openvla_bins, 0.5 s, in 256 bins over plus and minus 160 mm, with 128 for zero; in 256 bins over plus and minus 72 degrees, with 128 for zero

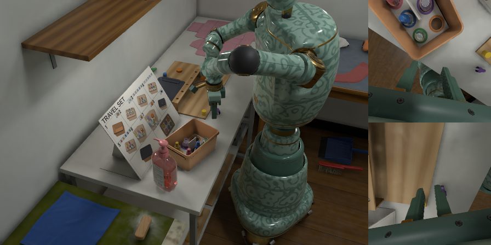R 132 -173 1805, 2 79 62, 100 -4 1, 20. L 122 -43 1548, 4 78 62, -3 -62 78, 44. Base. Camera 1898, -2 -78 -63

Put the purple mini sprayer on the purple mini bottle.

153 192 109 128 128 128 46 128 128 128 128 128 128 103 128 128 128
